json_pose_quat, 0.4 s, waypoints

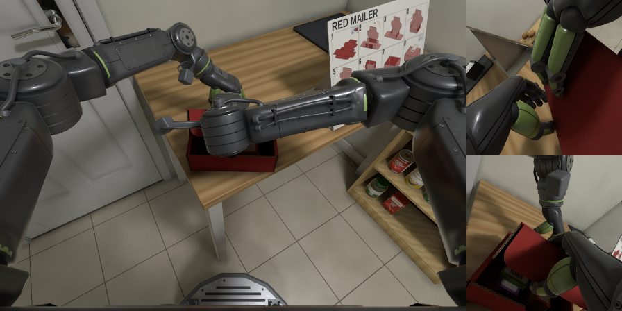R 477 22 922, 29 -1 -96, 96 -3 29, 68, tips 16 11 125, 21 94 125, 4 94 125, -13 93 121, -28 93 107. L 576 17 871, -7 0 -100, -8 100 0, 37, tips 15 -21 125, 21 -72 125, 4 -73 125, -13 -73 122, -27 -75 110. Base. Head 0 54. Camera 96 0 1327, 58 0 -81, 0 -100 0
{"right": {"position": [0.477, 0.022, 0.922], "rotation": [0.104, 0.709, 0.690, 0.101], "gripper": 0.068, "thumb": [0.016, 0.011, 0.125], "index": [0.021, 0.094, 0.125], "middle": [0.004, 0.094, 0.125], "ring": [-0.013, 0.093, 0.121], "little": [-0.028, 0.093, 0.107]}, "left": {"position": [0.576, 0.017, 0.871], "rotation": [0.036, 0.038, -0.999, 0.001], "gripper": 0.037, "thumb": [0.015, -0.021, 0.125], "index": [0.021, -0.072, 0.125], "middle": [0.004, -0.073, 0.125], "ring": [-0.013, -0.073, 0.122], "little": [-0.027, -0.075, 0.110]}, "base": [0.000, 0.000, 0.000], "head": [0.000, 0.944]}

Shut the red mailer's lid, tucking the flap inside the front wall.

{"right": {"position": [0.473, 0.022, 0.901], "rotation": [0.093, 0.710, 0.692, 0.089], "gripper": 0.060, "thumb": [0.016, 0.016, 0.125], "index": [0.020, 0.085, 0.126], "middle": [0.004, 0.092, 0.125], "ring": [-0.013, 0.091, 0.121]}, "left": {"thumb": [0.015, -0.020, 0.125], "middle": [0.004, -0.072, 0.125], "ring": [-0.013, -0.074, 0.122]}}
